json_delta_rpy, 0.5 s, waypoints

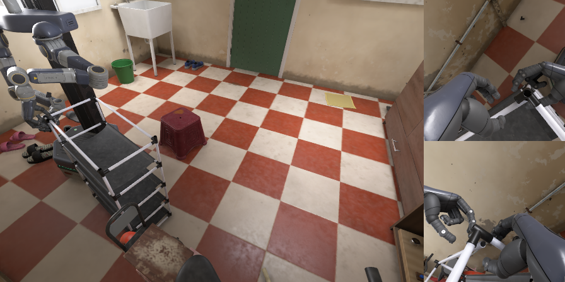R 329 261 695, 39 92 -1, 92 -39 1, 34, tips 16 22 124, 23 71 126, 6 72 126, -10 40 66, -21 39 60. L 362 299 760, -43 21 -88, -80 36 48, 31, tips 15 -24 124, 23 -70 125, 6 -70 125, -10 -40 66, -21 -39 59. Base. Camera 935 1320 1392, -71 -20 -67, -29 96 1

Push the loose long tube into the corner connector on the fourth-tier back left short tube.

{"right": {"position": {"x": 0.0, "y": -0.1, "z": 0.0}, "thumb": {"thumb_x": -0.2, "thumb_y": -0.4, "thumb_z": 0.0}, "middle": {"middle_x": 0.0, "middle_y": 0.1, "middle_z": 0.0}, "ring": {"ring_x": -0.1, "ring_y": 0.2, "ring_z": -0.5}, "little": {"little_x": 0.2, "little_y": 0.0, "little_z": -0.8}}, "left": {"position": {"x": -10.3, "y": 5.5, "z": -22.9}, "grip": 0.17, "thumb": {"thumb_x": 1.2, "thumb_y": -15.8, "thumb_z": -3.3}, "index": {"index_x": -0.2, "index_y": 8.5, "index_z": -1.3}, "middle": {"middle_x": 0.0, "middle_y": 7.4, "middle_z": -2.3}, "ring": {"ring_x": 0.0, "ring_y": -0.2, "ring_z": -2.3}, "little": {"little_x": 0.0, "little_y": 0.0, "little_z": -1.2}}}
